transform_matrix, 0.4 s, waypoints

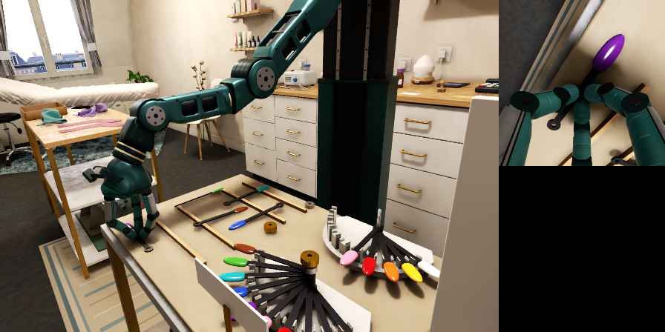R 657 -144 27, 0 0 -100, -99 13 0, 8, tips 0 -13 152, 10 6 153, -10 6 152. Base. Camera 942 424 377, -71 -61 -35, -63 77 -6
matrix: -0.134 -0.991 0.001 0.657 -0.991 0.134 -0.001 -0.144 0.001 -0.001 -1.000 0.027; gripper: 0.008; thumb: 0.000 -0.013 0.152; index: 0.010 0.006 0.153; middle: -0.010 0.006 0.152
base: 0.000 0.000 0.000

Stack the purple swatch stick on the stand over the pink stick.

matrix: -0.134 -0.991 0.000 0.657 -0.991 0.134 -0.001 -0.144 0.001 0.000 -1.000 0.026; gripper: 0.000; thumb: 0.000 -0.005 0.153; index: 0.004 0.003 0.153; middle: -0.004 0.003 0.153
